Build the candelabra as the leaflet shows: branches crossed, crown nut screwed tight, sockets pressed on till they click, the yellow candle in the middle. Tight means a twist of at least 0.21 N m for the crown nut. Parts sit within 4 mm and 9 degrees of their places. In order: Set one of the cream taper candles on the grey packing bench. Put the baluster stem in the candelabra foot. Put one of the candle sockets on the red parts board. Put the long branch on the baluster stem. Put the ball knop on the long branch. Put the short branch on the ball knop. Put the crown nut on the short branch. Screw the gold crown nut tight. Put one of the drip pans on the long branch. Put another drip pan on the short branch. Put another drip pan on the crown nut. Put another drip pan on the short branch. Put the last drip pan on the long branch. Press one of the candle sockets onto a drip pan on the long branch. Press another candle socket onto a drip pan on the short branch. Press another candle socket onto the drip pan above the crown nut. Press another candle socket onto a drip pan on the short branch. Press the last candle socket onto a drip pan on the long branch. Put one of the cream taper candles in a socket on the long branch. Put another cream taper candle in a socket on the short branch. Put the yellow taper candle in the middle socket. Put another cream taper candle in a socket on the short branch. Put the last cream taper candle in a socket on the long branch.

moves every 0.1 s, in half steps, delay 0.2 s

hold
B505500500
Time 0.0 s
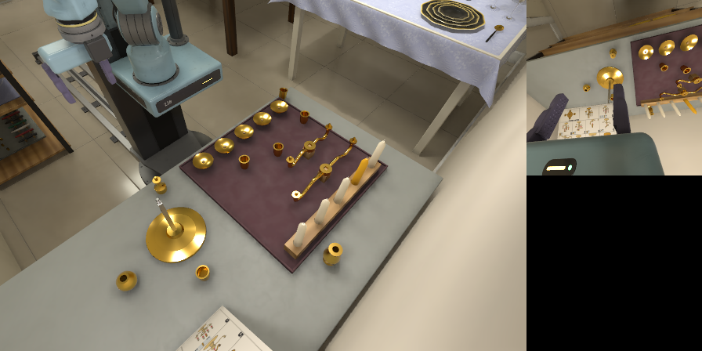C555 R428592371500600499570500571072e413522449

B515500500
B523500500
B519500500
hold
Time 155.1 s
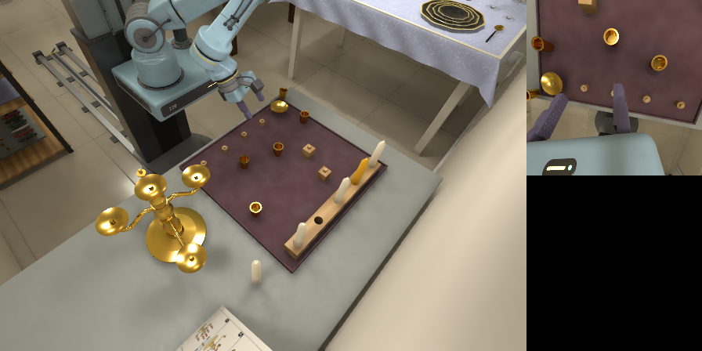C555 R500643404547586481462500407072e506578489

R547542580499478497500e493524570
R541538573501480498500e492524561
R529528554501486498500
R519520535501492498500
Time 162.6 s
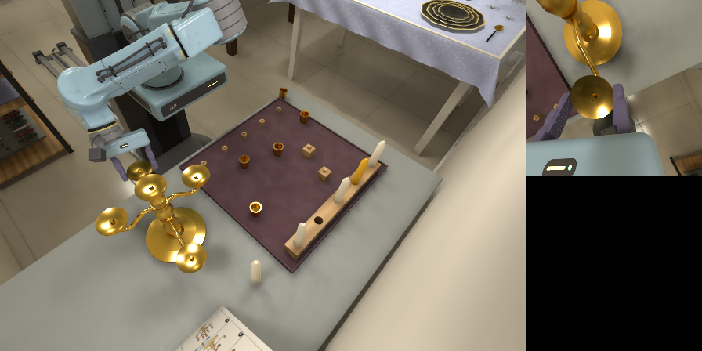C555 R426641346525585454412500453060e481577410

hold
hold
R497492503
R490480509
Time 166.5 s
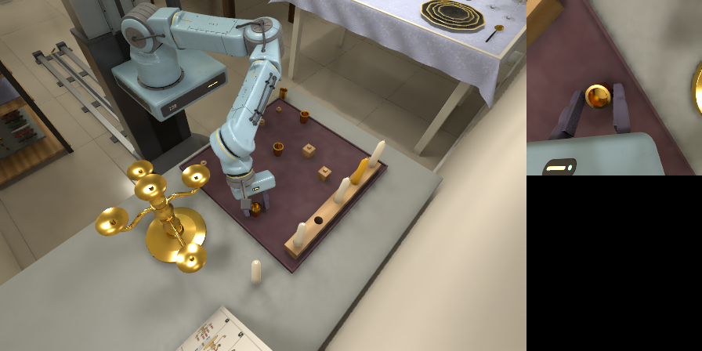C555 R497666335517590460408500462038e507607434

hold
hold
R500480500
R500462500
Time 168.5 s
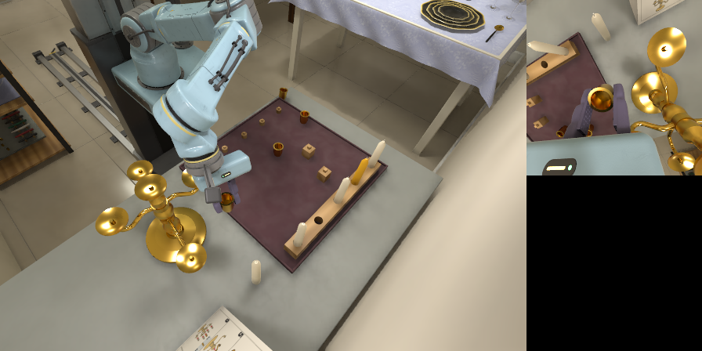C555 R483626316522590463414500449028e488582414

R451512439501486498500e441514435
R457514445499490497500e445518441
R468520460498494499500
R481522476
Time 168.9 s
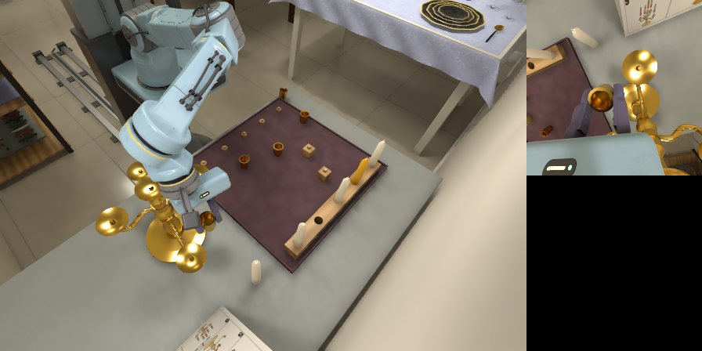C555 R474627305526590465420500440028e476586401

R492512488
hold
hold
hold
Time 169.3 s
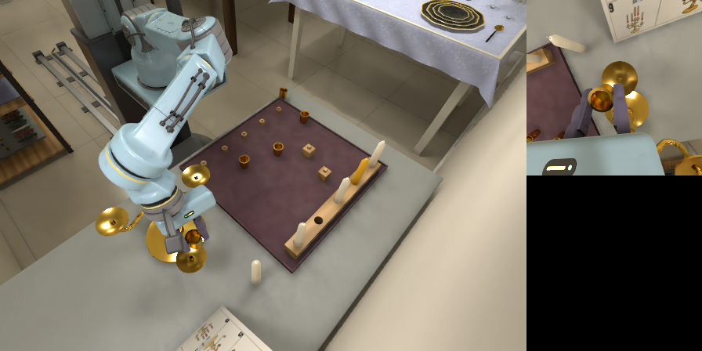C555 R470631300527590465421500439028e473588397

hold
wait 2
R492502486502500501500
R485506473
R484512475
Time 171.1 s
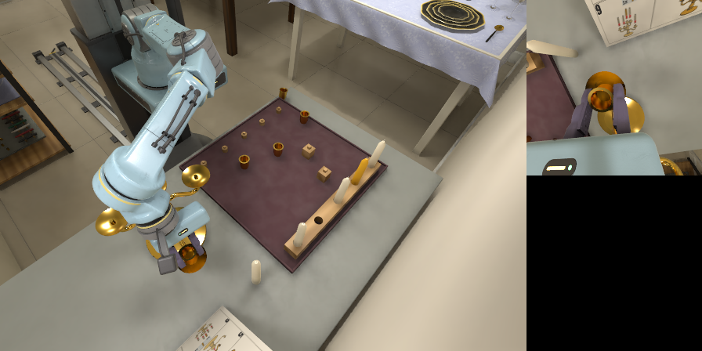C555 R467637295528590466421501439028e468593392

R499496502
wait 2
R499500502
R499502502
R499504502
R499504502500500500514
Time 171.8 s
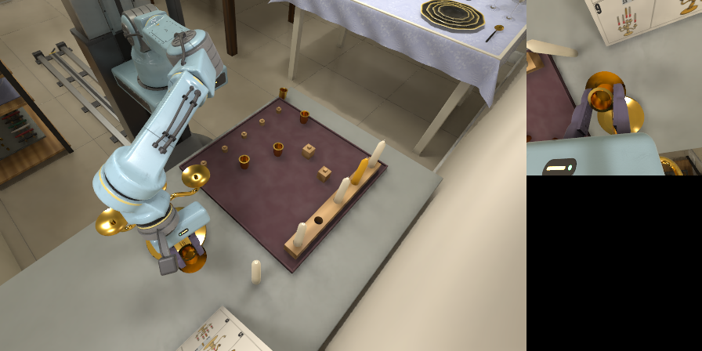C555 R467637295527590466421501439028e468592393

R500504500500500500512
hold
hold
R501498503
R494486504
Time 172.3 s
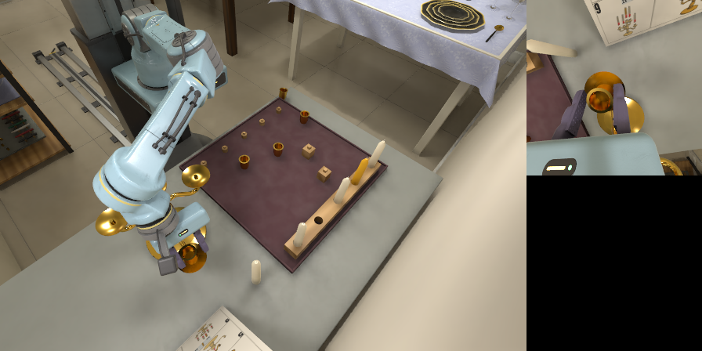C555 R467637295527590466421501439040e468593393

R486468510
R480444520
R480428531500500500505
R488434538
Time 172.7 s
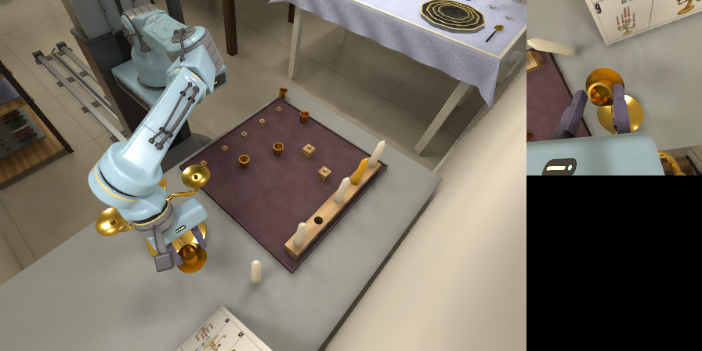C555 R465632296527590466421501439041e468587394

R498452540500498500500e522466532
R506474534500498500497
R509486533500498500500
R515488551500498500500
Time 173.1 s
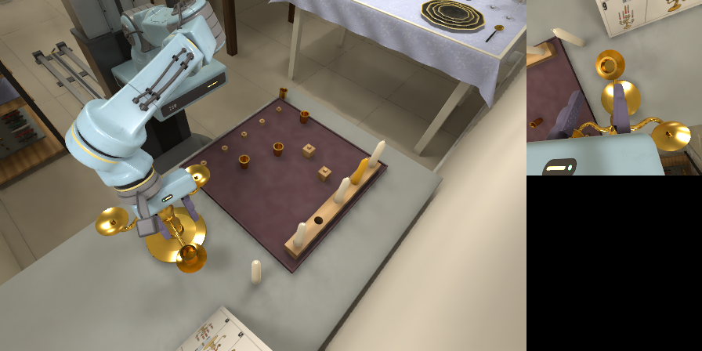C555 R463620305528590466422501438046e472579401

R523488575498496499500
R529488592496494499500
R531494599497492497500e555474585
R529496592499492497500e547480580
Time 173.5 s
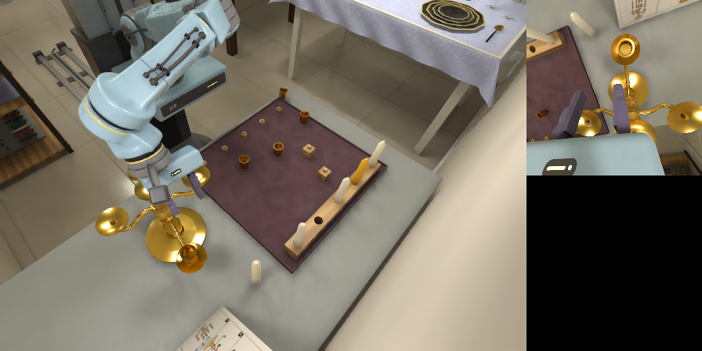C555 R467617318530589465423500436043e482573415

R524498578498492499500e536484569
R517500556e524488550
R512502541501496498500e516492536
R514506548499496497500
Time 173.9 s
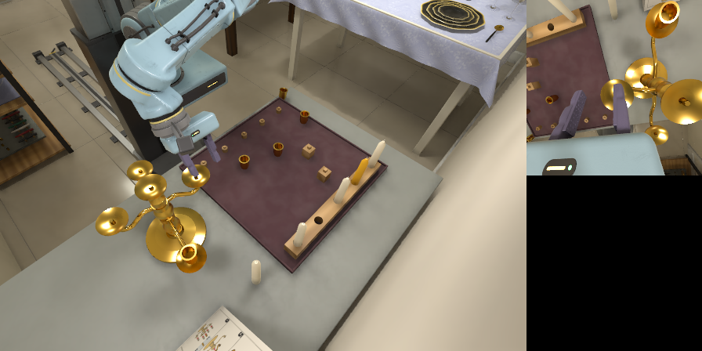C555 R473616337533588465427500431043e491569430

R520510565498494499500
R528524583496492499500
R527542587497492497500e536510575
R526560585499494497500e536524569
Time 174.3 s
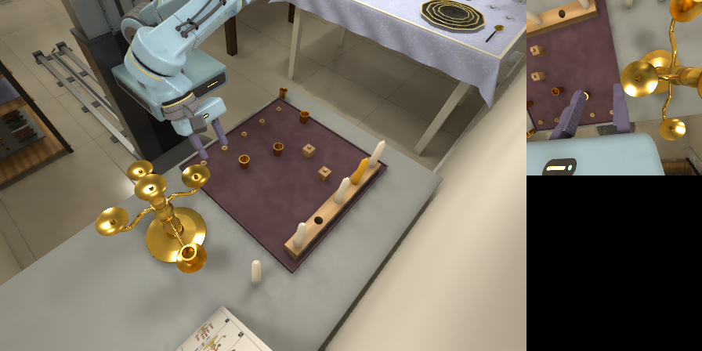C555 R477618349536587465430500429043e496568442

R523574575498496499500e535534560
R518586565498496499500e532542544
R516592555e531550531
R512594541501498498500e529554520
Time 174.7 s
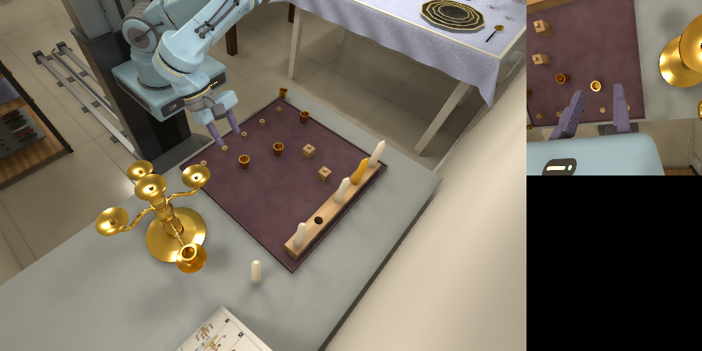C555 R483632367539585465433500426043e504575455

R510590531
R506572524500498500500
R503544514
R502522507
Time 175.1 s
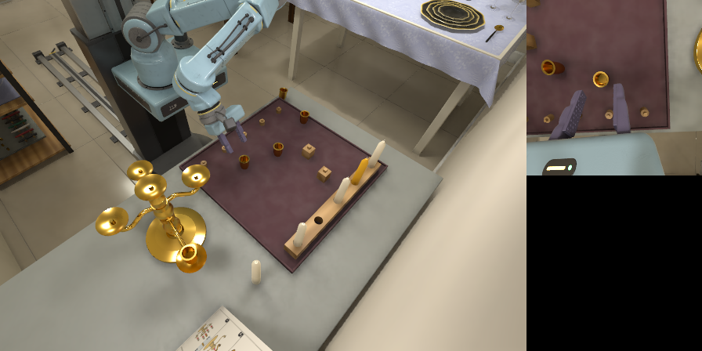C555 R485652375540585465434500425043e509586458

hold
hold
hold
hold
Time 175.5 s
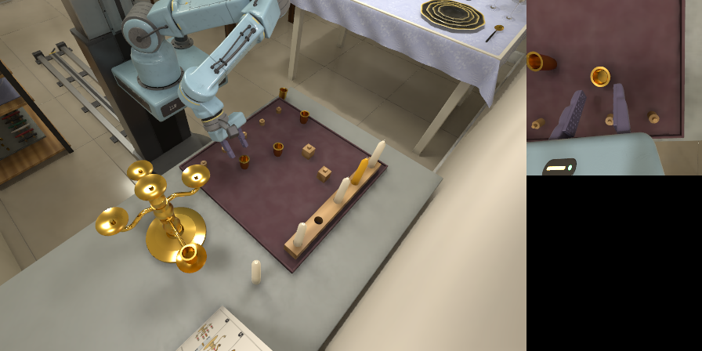C555 R486656376540585465435500424043e509587458

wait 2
R508512497
R514526490
R516532487
R516532487
R515528489e507528494
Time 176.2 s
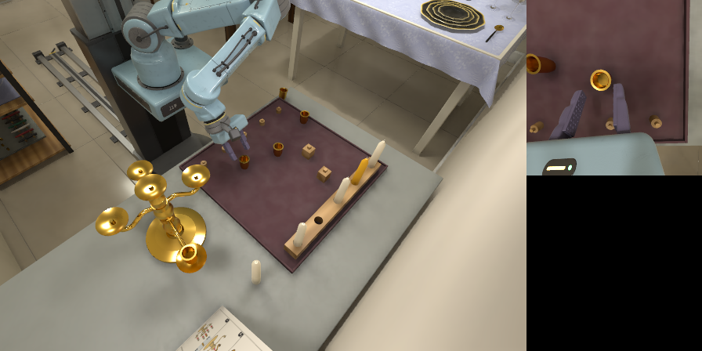C555 R488660375540585465435500424043e510591457

R512524492500500500491
R509512499
R505504504500500500460
R504500506500500500465
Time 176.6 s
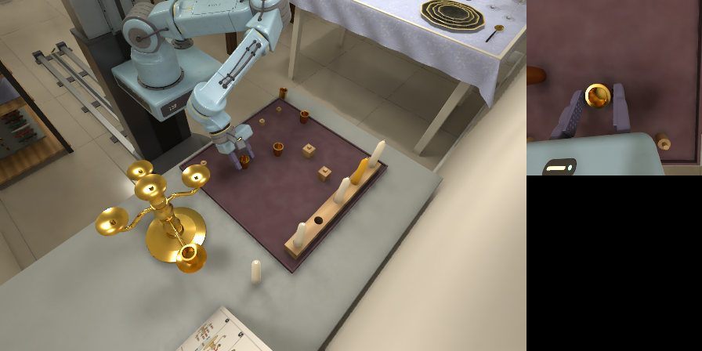C555 R491666373540585465435500424040e511595456

hold
hold
hold
R500480500
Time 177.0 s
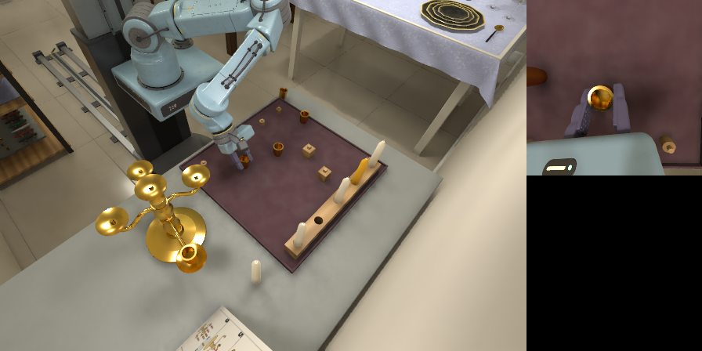C555 R491666374540585465435500424029e511595457

R500456500
R498428499e489456513
R499408497
R501398498
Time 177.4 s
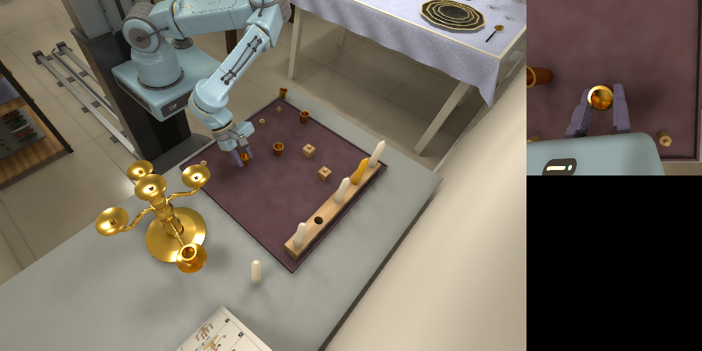C555 R491659374540585465435500424028e510589459

R501396498e477436521
R499396497e477440521
R499394497e473440520
R497394497e470442518
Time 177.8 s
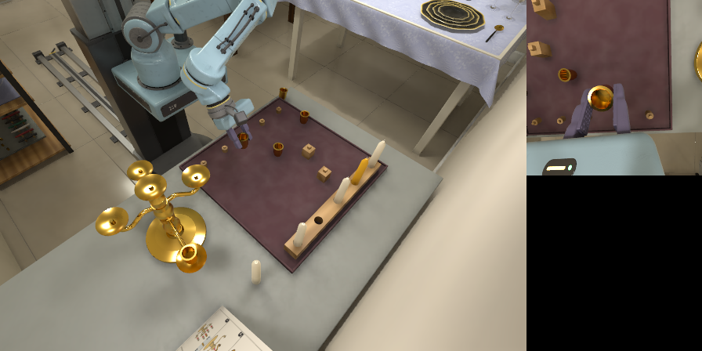C555 R491637373540585465435500424028e505574463

R496394494e469446514
R490398488500502500500e469448503
R482400480e465448491
R470406467500502500500e461452474
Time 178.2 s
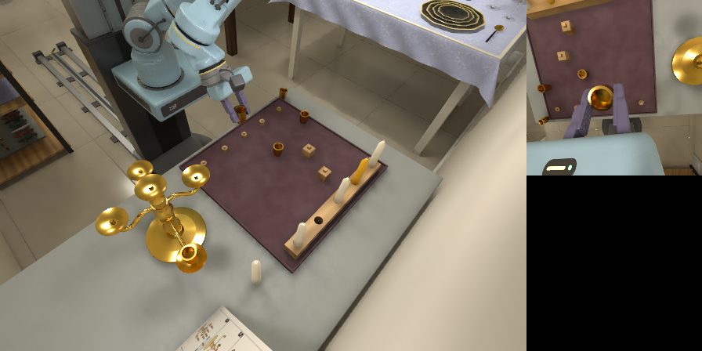C555 R490613372540585465434500425028e498562466

R457416456500506500500e462458460
R445430443500516500500e466470449
R435446435498524499500e471482440
R431466429498526499500e474492433
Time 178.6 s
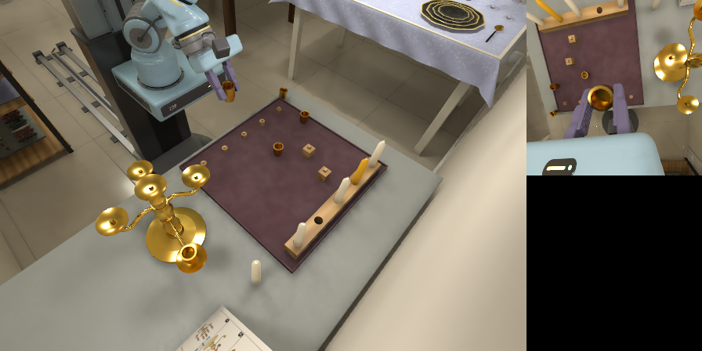C555 R482593364538585464431500427028e490553458

R426478423500524500500e473498425
R423492422500522500500e472504421
R424498424498522499500e472508421
R424502424498524499500e470512422
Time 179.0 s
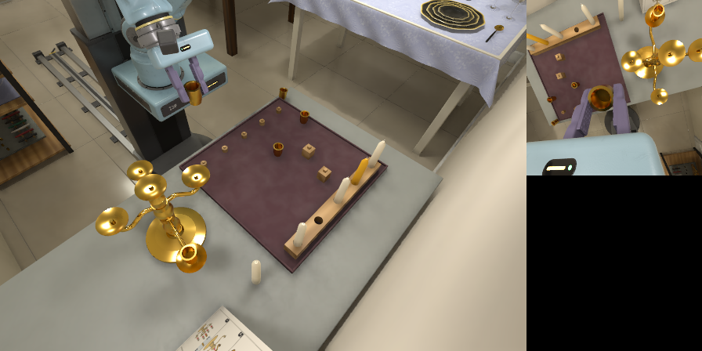C555 R466586348531585458419500441028e483552442

R424508424500524500500e468516421
R427516427500526500500e472524427
R432524431498528499500e477530431
R446528445498522499500
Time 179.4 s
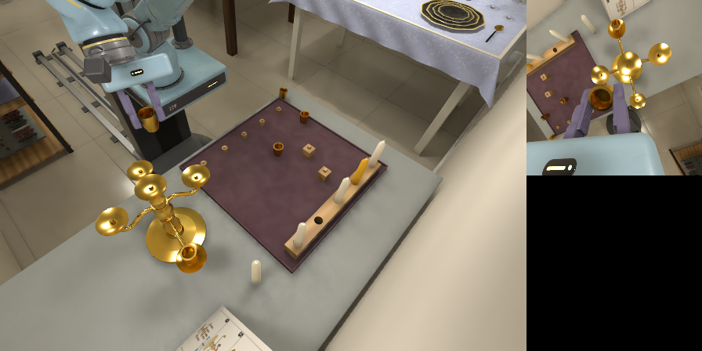C555 R449588332523585453410500457028e476556425

R456534458499514502500
R459552461
R460570459500502500500
R466584466
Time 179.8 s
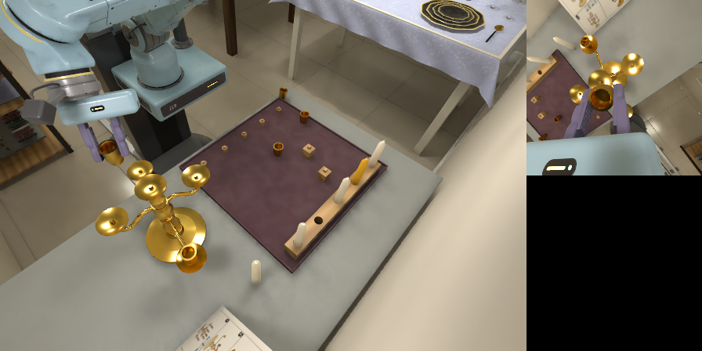C555 R438595321515585450404500470028e472562413

R478586479e503550465
R487568489
R493544495500502500500
R498518499
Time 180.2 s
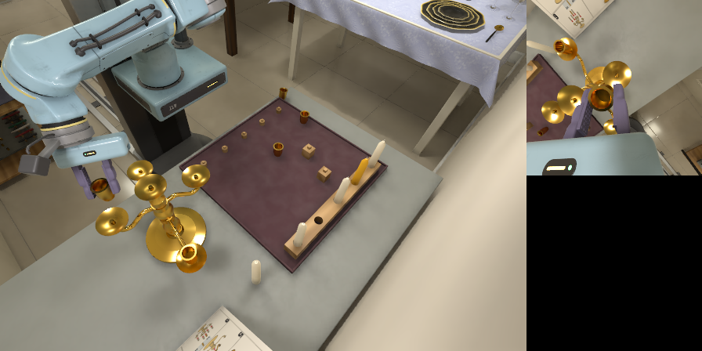C555 R431613314515585450404500471028e471572405

R500506500
hold
hold
hold
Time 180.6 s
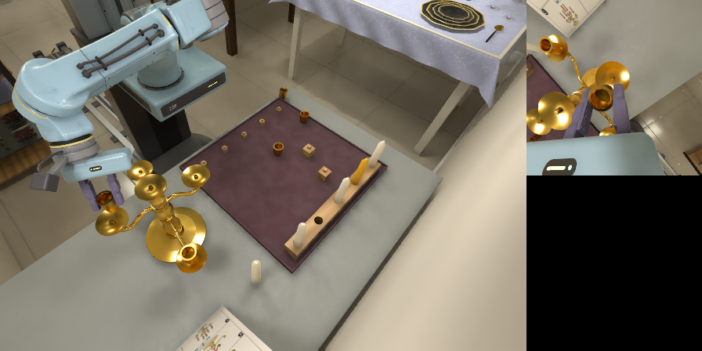C555 R430617314515585449404500472028e472573405

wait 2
R499504485
R495508473
R495514474
R496514488499500502500
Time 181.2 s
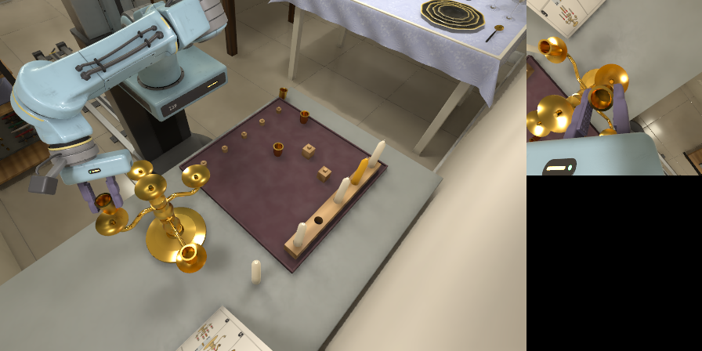C555 R430618310515585450404500472028e470574403

R500518496
R501518498
R500518500
R502518501
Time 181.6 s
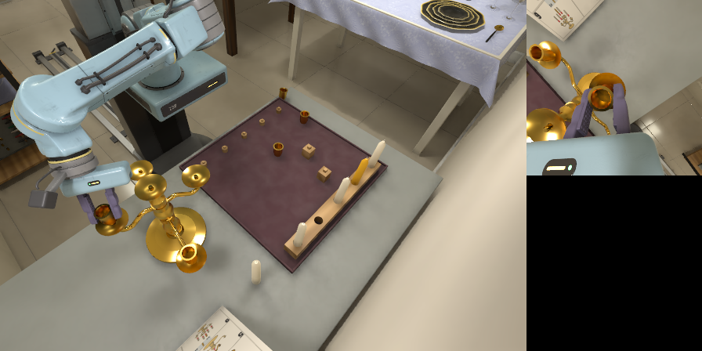C555 R429621309514585449404499472028e470576401

R502522501
R502526501
hold
hold
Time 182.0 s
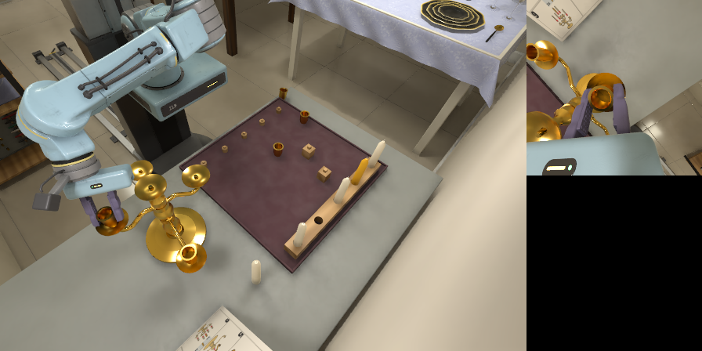C555 R429623309515584448404500472028e470577401

R500510500
R500502500
R502498501
R502496501
hold
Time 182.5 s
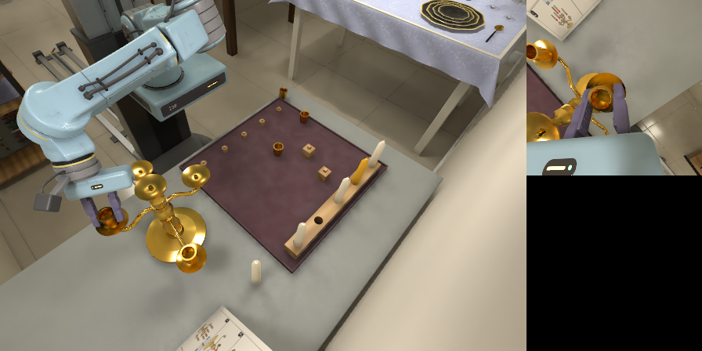C555 R429623309514585449404499472028e470577401

hold
R500500500
R500502500
hold
R500504500500500500514
R500504500500500500512
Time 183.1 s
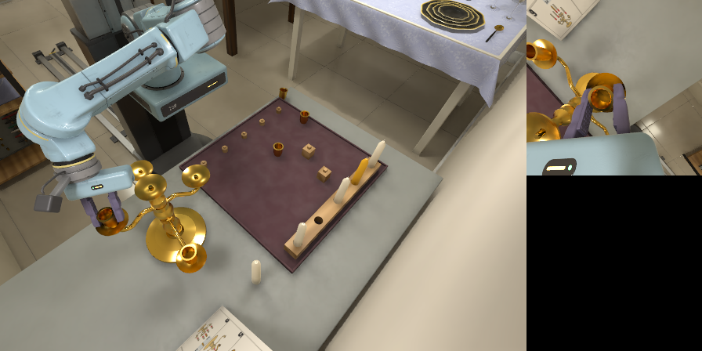C555 R429623309514585449404499472028e470577401

R502502501
hold
R501498503
R495486507e499496502
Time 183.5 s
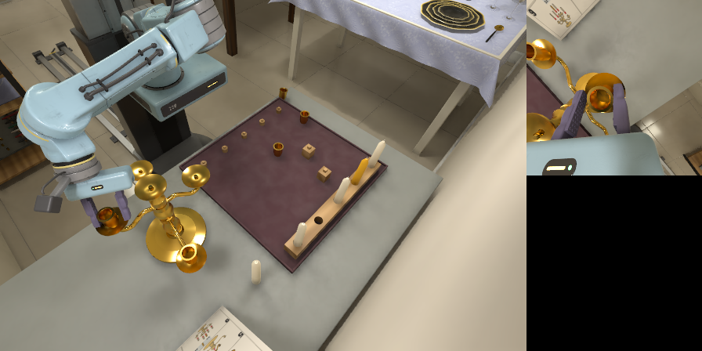C555 R429623309514585449404499472041e470577401

R490472515e499486508
R490454533e503468520
R494444545500500500505e507458533
R501454543500498500500e509462533
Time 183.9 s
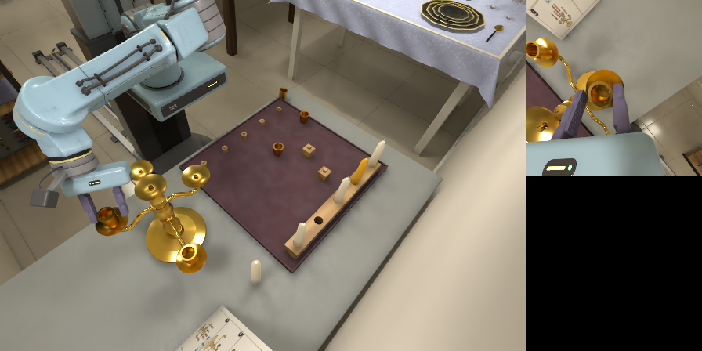C555 R428619311514585449404499472040e471574403

R506472536e513476528
R508482535500498500497
R515486540
R528488556500498500500
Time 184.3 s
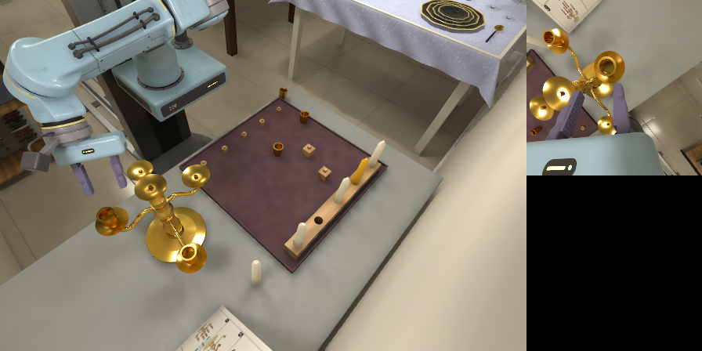C555 R429611320515585449404499471046e474567410

R543494572502498501500e546486565
R556506579502496501500e556496572
R565518578500496500500e558502578
R569528573500494500500e555510576
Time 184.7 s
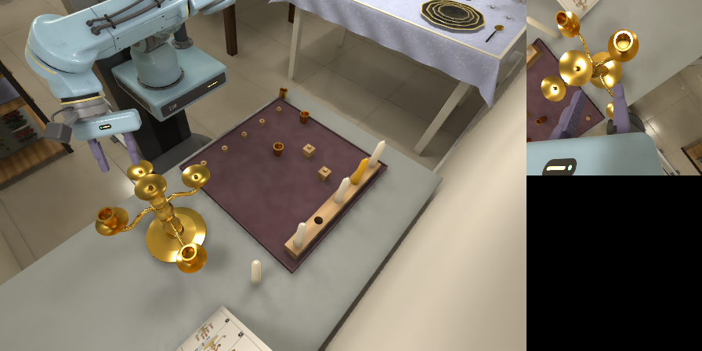C555 R436609334516585450405499469042e483564423

R571536566500492500500e550516572
R574544560500492500500e548522570
R574546558502492501500e545526568
R574550554502494501500e541532567
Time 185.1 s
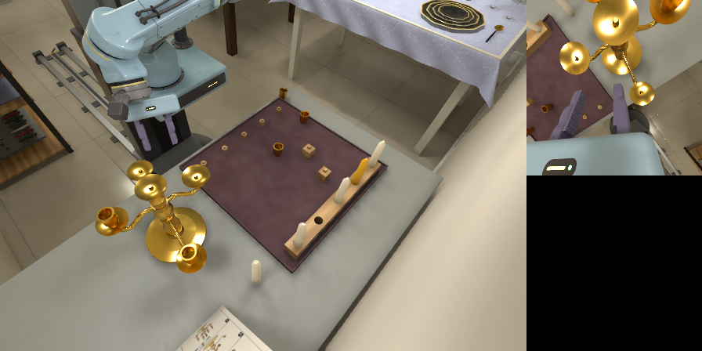C555 R452616349519585450407499464042e495568440

R573552551501494498500e539534566
R573552551501494498500e535534567
R574552554500494500500e533534572
R574552554500494500500e528536573
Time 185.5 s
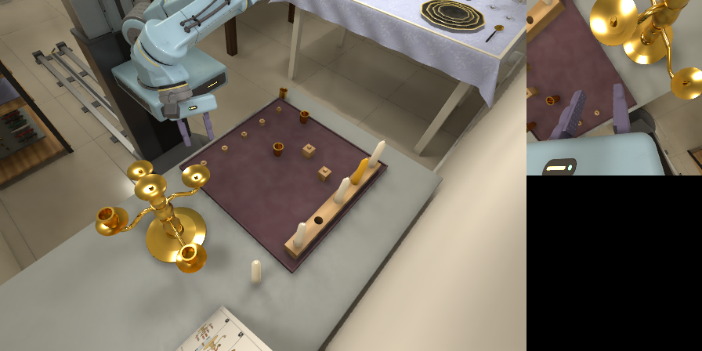C555 R468627361521585452409500459042e504575455

R575552552500494500500e524538571
R575552552500494500500e520540572
R574550554500494500500e515540572
R574552554500494500500e512540571
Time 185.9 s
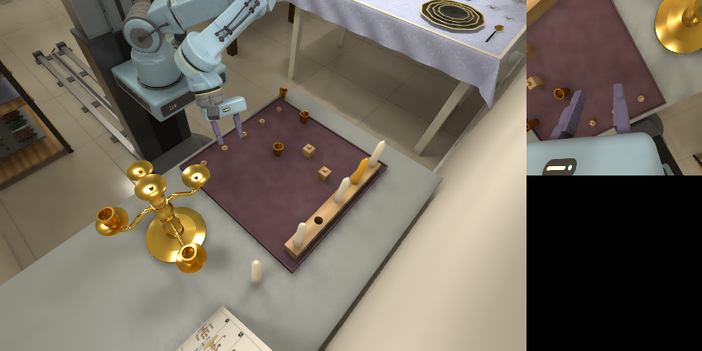C555 R485638373523585453411500455043e509584471

R575552552500492500500e509540567
R571550550e506540564
R564544546500494500500e502536556
R549534535e500526540
